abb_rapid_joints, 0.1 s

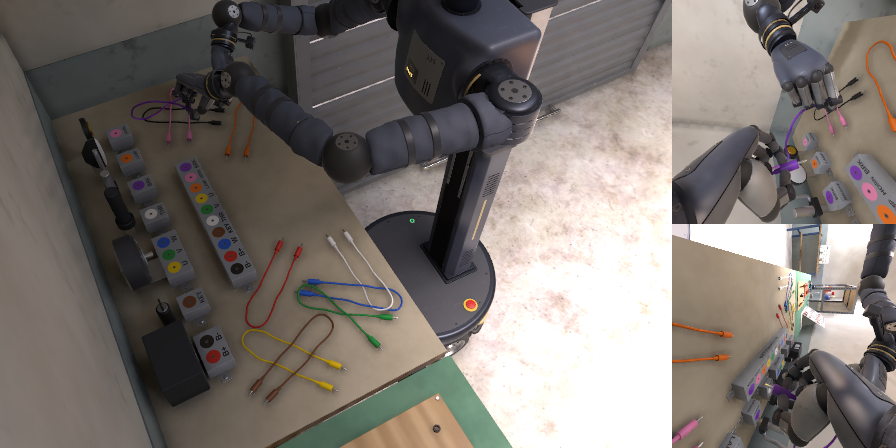R joints 10 45 7 105 90 -74 -109, 531 -310 156, 75 15 -64, -20 98 0, 1, tips 18 34 106, 19 56 108, 6 45 63, -10 43 56, -22 42 51. L joints 88 -3 -91 72 60 -39 -10, 604 -230 227, 60 -8 -80, -2 99 -12, 1, tips 18 -35 106, 20 -56 108, 6 -45 62, -11 -44 55, -22 -42 50. Torso joints 757. Base. Camera 736 825 1214, -25 -51 -82, -90 44 0
T_ROB_R: MoveAbsJ [10.1,44.5,6.9,105.4,90.3,-73.8,-108.6], vmax, fine, tool0;
T_ROB_R: g_MoveTo 1.2;
T_ROB_R: Set_thumb [17.8,34.2,106.1];
T_ROB_R: Set_index [19.0,56.1,108.2];
T_ROB_R: Set_middle [6.4,44.8,63.0];
T_ROB_R: Set_ring [-9.9,43.0,55.7];
T_ROB_R: Set_little [-21.7,41.6,50.9];
T_ROB_L: MoveAbsJ [88.3,-3.3,-90.9,71.6,60.0,-38.7,-10.4], vmax, fine, tool0;
T_ROB_L: g_MoveTo 0.8;
T_ROB_L: Set_thumb [17.8,-34.9,106.2];
T_ROB_L: Set_index [19.6,-56.2,107.8];
T_ROB_L: Set_middle [6.0,-45.1,62.3];
T_ROB_L: Set_ring [-10.6,-43.5,55.4];
T_ROB_L: Set_little [-22.5,-42.2,50.5];
Set_torso [756.6];
Set_base [0.0,0.0,0.0];

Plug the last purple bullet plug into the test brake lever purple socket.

T_ROB_R: MoveAbsJ [9.6,42.7,11.2,97.4,94.1,-72.8,-121.8], vmax, fine, tool0;
T_ROB_R: g_MoveTo 0.0;
T_ROB_R: Set_thumb [18.9,41.9,102.7];
T_ROB_R: Set_index [20.5,47.5,103.7];
T_ROB_R: Set_ring [-10.0,43.3,55.5];
T_ROB_R: Set_little [-21.1,41.1,51.2];
T_ROB_L: MoveAbsJ [84.2,-3.9,-93.9,71.3,42.2,-33.7,-8.7], vmax, fine, tool0;
T_ROB_L: g_MoveTo 0.0;
T_ROB_L: Set_thumb [19.0,-43.5,102.0];
T_ROB_L: Set_index [20.4,-46.6,102.7];
T_ROB_L: Set_middle [6.0,-45.2,62.2];
T_ROB_L: Set_ring [-10.8,-43.7,55.0];
T_ROB_L: Set_little [-22.1,-42.2,50.5];
Set_torso [757.6];
